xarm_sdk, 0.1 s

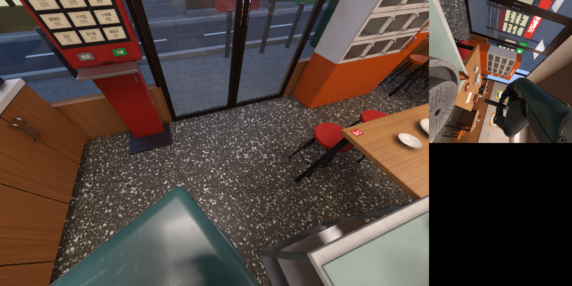R 455 -467 1044, 77 -52 -37, 60 78 16, 0, tips 18 36 106, 19 56 107, 7 44 68, -10 41 60, -21 40 54. Base. Head 48 54. Camera 99 48 1376, 39 44 -81, 74 -67 0
arm.set_servo_cartesian([454.6, -466.6, 1043.6, 156.2, 66.3, 120.3])
arm.set_gripper_position(0)
arm.move_thumb(18.2, 35.8, 106.5)
arm.move_index(18.8, 55.9, 107.3)
arm.move_middle(6.8, 43.9, 67.9)
arm.move_ring(-9.9, 41.2, 59.6)
arm.move_little(-21.2, 40.3, 54.2)
base.move(0.0, 0.0, 0.0)
head.move(48.0, 53.9)

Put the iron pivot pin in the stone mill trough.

arm.set_servo_cartesian([455.4, -466.5, 1043.5, 156.4, 66.3, 120.4])
arm.move_thumb(18.5, 37.7, 105.8)
arm.move_index(19.6, 53.1, 105.5)
arm.move_middle(6.8, 44.0, 67.2)
arm.move_ring(-10.0, 41.5, 59.1)
arm.move_little(-20.8, 40.5, 53.9)
base.move(-6.5, -16.8, -0.2)
head.move(47.9, 53.9)
